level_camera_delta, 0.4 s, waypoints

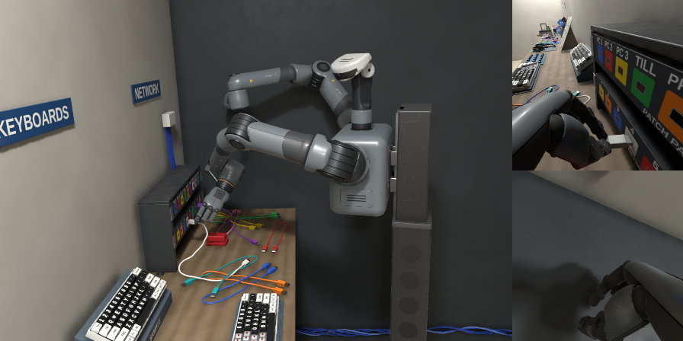R -74 212 1935, 47 24 85, -84 -15 52, 9, tips 25 28 124, 25 64 124, 6 44 75, -13 40 67. L -232 566 1533, -54 84 5, 9 0 100, 0, tips 22 -38 124, 24 -55 123, 6 -43 75, -13 -40 67. Base. Camera 674, -1 25 97, 100 5 0

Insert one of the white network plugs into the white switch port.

R504498499500500500501t500500500i501500500m500500500r500500500 L480502501500499500500t515494498i499517493m500500500r500500500 B500500500
